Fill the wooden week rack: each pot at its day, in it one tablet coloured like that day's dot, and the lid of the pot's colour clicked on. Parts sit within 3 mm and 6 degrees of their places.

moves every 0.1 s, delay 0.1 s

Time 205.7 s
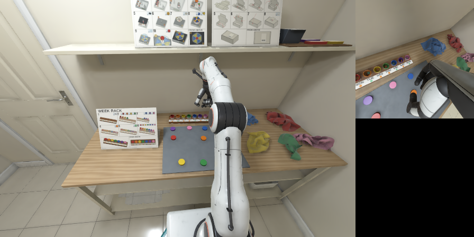C539 R544622439460588476576547546013t524542655i524592656m509562605r486557594l470556585e542560331

hold
Rt506503501i500503502m500500502
Rt535520502i497528511m499500520r500498510l500499501
Rt560544491i503573506m496542565r498510545l499501523
Rt559566472i509589489m496616561r492567575l489530556
Rt528574456i511575470m499642516r490630544l475592550
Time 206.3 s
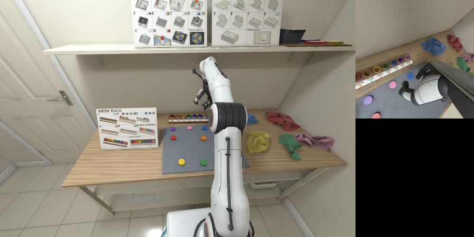C539 R544622439460588476576547546021t576573654i524648668m506582659r485560628l470554602e542560331

Rt495562456i511538475m501601477r493625498l471611509
Rt485535475i507513488m502539476l480577479
Rt491513490i504500500m500506494r500518487l494528481
Rt495494510i502488512m500466520r501490508l499503497
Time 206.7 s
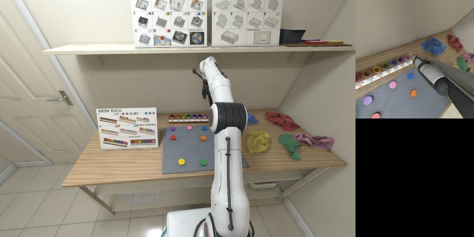C539 R544622439460588476576547546040t585645606i538702640m506710652r476696648l439668627e542560331

Rt490482521i503479519m500387518r504430525l506467520
Rt478474525i503462526m501356460r508370490l521407513
Rt466475517i502472518m502397421r508382432l528391463
Rt475485507i501483509m501465433r502438419l518428436
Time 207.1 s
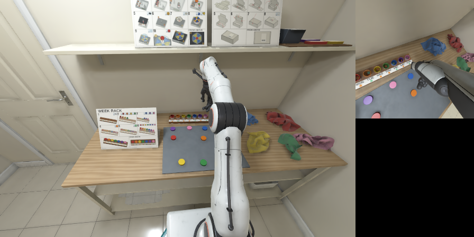C539 R544622439460588476576547546000t566623631i541670665m507568642r485583656l456596646e542560331

Rt489492502i500491504r502489454l510482447
R500499499t499497500m500500490r501500487l503501479
Rt500497500m500502493r500501492l502501492
R501502501l501500496
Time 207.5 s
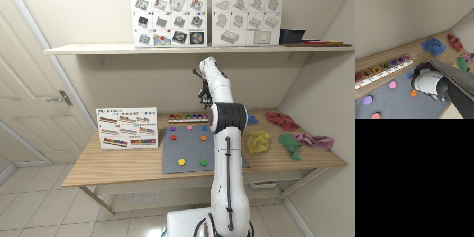C539 R544622439460588476576547546000t548612634i541657672m508556594r486552589l469553580e542560331

R503507505500500499500t500499500r500500497
R505516512502499497500t499500500m500500499r500501499
R508526519504498495500
R510533524505497492500
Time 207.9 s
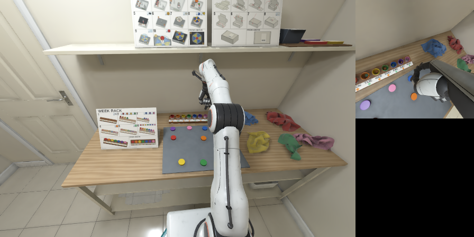C539 R546627443463590477577544547000t547611634i541656672m508557591r486553584l469553577e542562333

R511538528507497490500
R511539528508497489500
R511538527508497490500
R509534524508498491500
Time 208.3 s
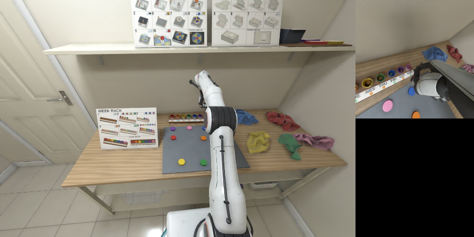C539 R551644455477596483579529554000t546611634i541656672m508557591r486554584l469553577e541568339

R508531520507498492500
R505526513505499494500
R503525506
R501520502502500499500
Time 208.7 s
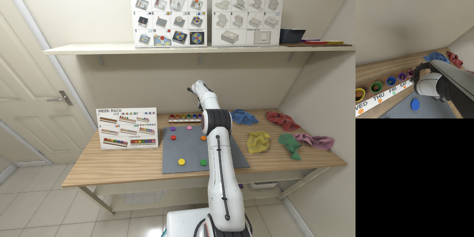C539 R555658463487598489580517558000t546611634i541656672m508557591r486554584l469553577e540574343

R501513500502500499500
R500506499
hold
hold
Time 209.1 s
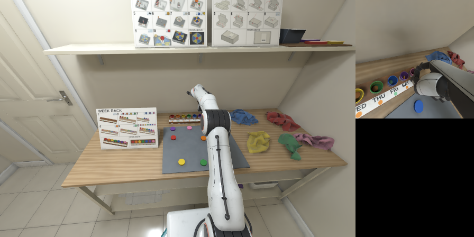C539 R555663463487599491580516558000t546611634i541656672m508557591r486554584l469553577e539575343

hold
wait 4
R500506500
R500513500
R499519499
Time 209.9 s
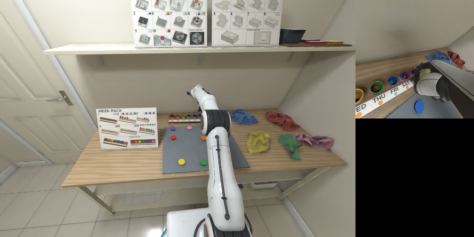C539 R555665463488599491580515558000t546611634i541656672m508557591r486554584l469553577e539575343

R499519499
R499515498
R499509498
R500504499
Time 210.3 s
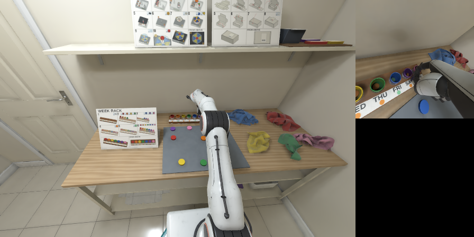C539 R554673463488599491580516558000t546611634i541656672m508557591r486554584l469553577e539577345

hold
hold
hold
R500499498
R499499498i499499501
